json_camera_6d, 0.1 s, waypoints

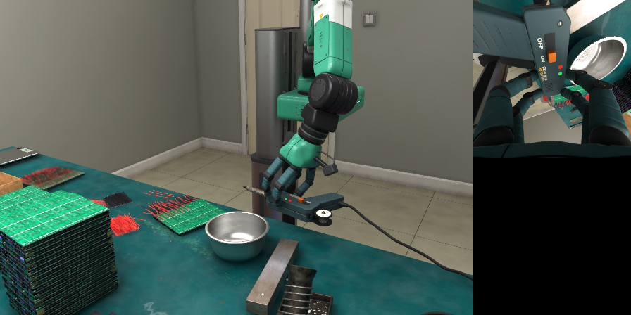R 99 84 884, -37 83 42, -73 2 -69, 34, tips 18 -26 146, 18 24 146, -18 22 146, -18 -22 146. Camera 478, -3 -94 -33
{"arm": {"position": [0.099, 0.084, 0.884], "rotation": [0.583, 0.552, -0.596, -0.725, 0.024, -0.688], "gripper": 0.034, "thumb": [0.018, -0.026, 0.146], "index": [0.018, 0.024, 0.146], "middle": [-0.018, 0.022, 0.146], "ring": [-0.018, -0.022, 0.146]}}

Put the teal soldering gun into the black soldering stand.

{"arm": {"position": [0.102, 0.068, 0.861], "rotation": [0.631, 0.459, -0.625, -0.726, 0.068, -0.684], "gripper": 0.020, "thumb": [0.018, -0.002, 0.137], "index": [0.018, -0.008, 0.131], "middle": [-0.018, -0.011, 0.131], "ring": [-0.018, 0.013, 0.129]}}
